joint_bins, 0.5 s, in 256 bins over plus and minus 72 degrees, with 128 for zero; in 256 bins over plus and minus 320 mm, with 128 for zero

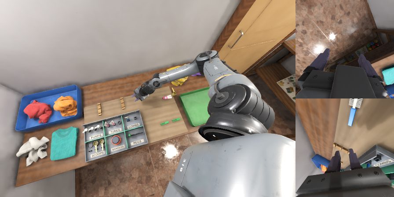R joints 24 64 -64 95 -19 -18 14, 471 -349 113, 50 22 -84, -86 27 -45, 29. L joints -17 9 12 118 43 -107 39, 300 400 179, 0 0 -100, 100 0 0, 94. Torso joints 619. Base. Camera 190 -54 930, 21 -38 -90, -87 -48 0

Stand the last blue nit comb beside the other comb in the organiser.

127 121 134 80 112 195 153 78 128 128 128 128 128 128 128 255 128 128 128 128
